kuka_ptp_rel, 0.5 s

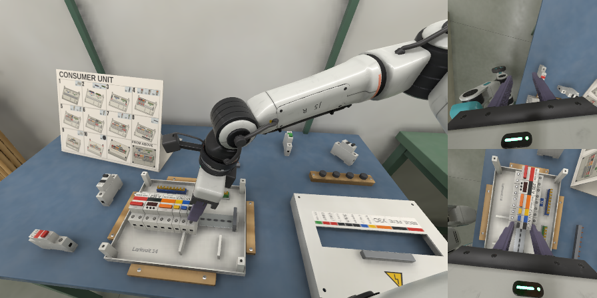R joints 108 33 -110 120 -87 57 19, 393 -32 78, 12 29 -95, 92 -39 0, 44. L joints 105 77 -87 119 102 -104 -48, 359 353 163, 0 0 -100, 100 -2 0, 55. Torso joints 347. Base. Camera 148 -26 474, 71 -23 -66, -30 -95 0

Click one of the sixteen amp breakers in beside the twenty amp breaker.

R: PTP_REL {A1 1.51, A2 0.36, A3 1.55, A4 0.50, A5 2.07, A6 1.50, A7 -0.19}
R: GRIP(34.3)
L: PTP_REL {A1 0.13, A2 0.31, A3 0.12, A4 0.47, A5 0.10, A6 -0.05, A7 0.18}
